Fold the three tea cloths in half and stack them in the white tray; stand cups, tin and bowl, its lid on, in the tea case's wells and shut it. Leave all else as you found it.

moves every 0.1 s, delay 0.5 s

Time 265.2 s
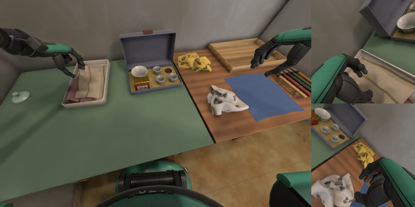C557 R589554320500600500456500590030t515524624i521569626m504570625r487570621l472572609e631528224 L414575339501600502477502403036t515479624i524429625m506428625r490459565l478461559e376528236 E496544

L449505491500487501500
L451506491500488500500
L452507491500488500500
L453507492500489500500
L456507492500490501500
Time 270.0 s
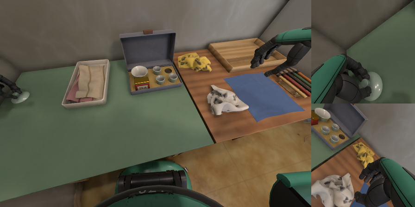C557 R589554320500600500456500590030t515524624i521569626m504570625r487570621l472572609e631528224 L340597326499600502532502405015t515472624i524443626m506440625r490459566l478461560e374530224 E496544

Lr500500497
L500498500r499500497l500500498
L501490500
L501481500500501500500r500499497l500500498
L503476500500502500500
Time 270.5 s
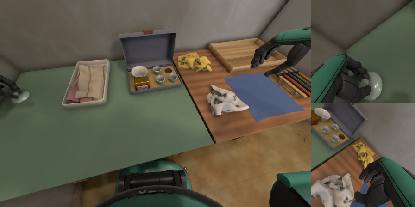C557 R589554320500600500456500590030t515524624i521569626m504570625r487570621l472572609e631528224 L340597326499600502532502405013t515470624i524443626m507441625r491459562l479461556e374530224 E496544

L505476501500503500500
L510478502500504500500r499499499l500499499
L515481503500505499500
L524483504500506499500
L531484505500507500500r500499499l500499499
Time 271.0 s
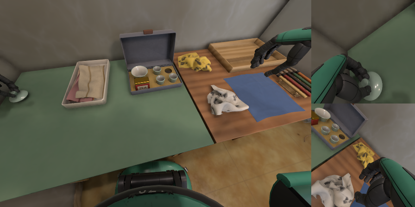C557 R589554320500600500456500590030t515524624i521569626m504570625r487570621l472572609e631528224 L340593326499600502532502405013t515470624i524443626m507441625r490459558l479460553e374529223 E496544

L539484507500507500500
L544486507500507500500
L547488508500507500500
L547491508500508500500t501490498m499506498
L546493508500508499500t501489497i499505498
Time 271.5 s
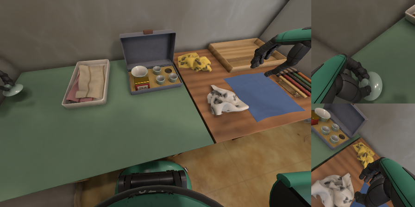C557 R589554320500600500456500590030t515524624i521569626m504570625r487570621l472572609e631528224 L348583327500600502524502403013t515470624i524443626m507441625r490458557l478459551e374528221 E496544

L545495508500509499500t501488497m499507497
L545495508499509499500
L546495508500509500500t501490498i499504499m500506498
L547496508500508500500t500492498i500503499m500505498
L548497508500509500500
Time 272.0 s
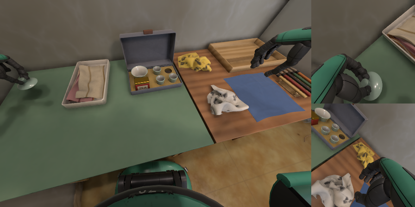C557 R589554320500600500456500590030t515524624i521569626m504570625r487570621l472572609e631528224 L372577331500600502510502401013t516470624i524443626m506441625r490457556l478458551e374528221 E496544

L549496509500509499500
L549496509500509499500i499503499
L549497509500509500500e503500522
L549497509500509500500e504499523
L548497509500509500500e506499526
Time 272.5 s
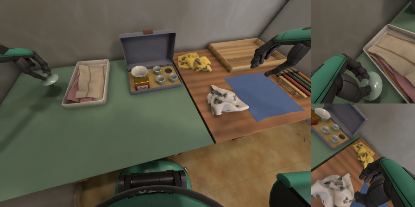C557 R589554320500600500456500590030t515524624i521569626m504570625r487570621l472572609e631528224 L393575335500600502496502400013t516470625i524443625m506441626r490457556l478458551e375529227 E496544

L548499509500509500500t501491498
L547498510500508500500i499504499
L547499510500508499500t500490497m500506497
L546499511500508499500
L545499511501508500500
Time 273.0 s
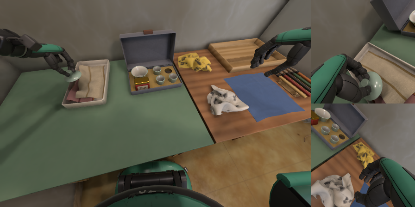C557 R589554320500600500456500590030t515524624i521569626m504570625r487570621l472572609e631528224 L417573339501600502481502402013t515470625i524443625m506441626r490457556l478458551e377529239 E496544

L544499511501507500500e516500531
L543501510500506500500e517499530
L541502511500506500500e518500528
L540502511501506500500t501489497e519501526
L537502511501505500500
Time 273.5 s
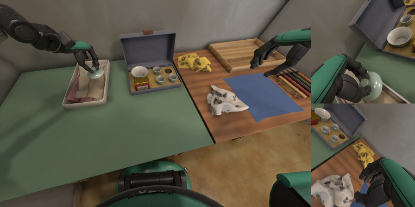C557 R589555320500600500456500590030t515524624i521569626m504570625r487570621l472572609e631528224 L441573345501600501467501406013t515470624i524443626m506441625r490457556l478458551e382531254 E496544

L535503510500505499500
L533503510500505499500
L530504510500504500500
L527506510501503500500
L525508509501503500500
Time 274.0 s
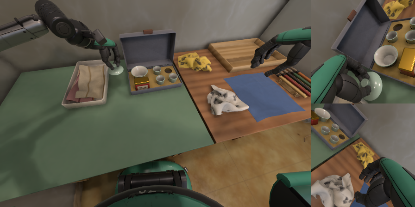C557 R589554320500600500456500590030t515524624i521569626m504570625r487570621l472572609e631528224 L462574350501600502457502410013t516470624i524443626m506441625r490457556l478458551e392531268 E496544

L522510509
L519510508500502500500
L512506505
hold
L500499500
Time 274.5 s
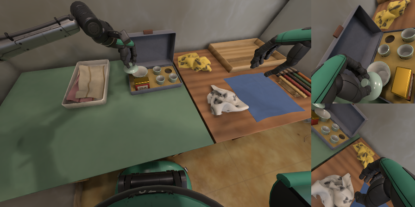C557 R589554320500600500456500590030t515524624i521569626m504570625r487570621l472572609e631528224 L477577355501600501450502413013t516470624i524443626m506441625r490457556l478458551e401533278 E496544

hold
hold
L500502500
L500505499
L499508499e499499500
